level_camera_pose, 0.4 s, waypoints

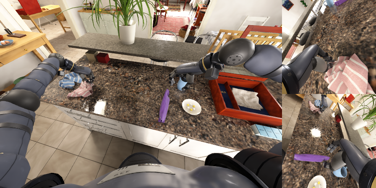R 180 333 317, 0 100 -1, -75 0 66, 43, tips 15 18 124, 24 77 125, 6 76 125, -10 41 66, -21 39 60. L -373 493 506, 1 100 1, -94 1 -34, 0, tips 14 -35 125, 23 -47 125, 7 -48 126, -10 -43 56, -22 -42 51. Base. Head -6 52. Camera 546, 0 78 62, 100 0 0
R545583329500600499425500566043t500500500i500500500m500500500r500500500l500500500 L407623377501600501406501466000t500500500i500500500m500500500r500500500l500500500 B500500500 E500500

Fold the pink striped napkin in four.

R545583329500600499425500566044l500501500 L408621376501600501406501466000t502483494i499505498m499508496l501501501
